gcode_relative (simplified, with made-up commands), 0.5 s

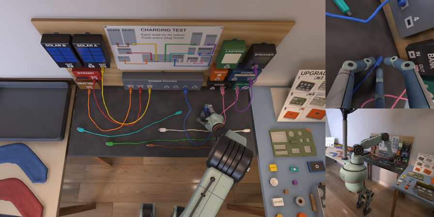R 601 -166 784, 77 24 -59, 54 -74 40, 24, tips 0 -20 146, 17 10 146, -17 10 147. Base. Camera 178 31 1877, 35 2 -94, 9 -100 1

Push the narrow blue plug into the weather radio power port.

G91 G1 X1.1 Y0.2 Z-7.9 A0.1 B-0.2 C0.3 S7.5
M100 (thumb) 0.0 8.7 0.4
M100 (index) -7.3 -4.5 -0.1
M100 (middle) 8.5 -4.1 0.1
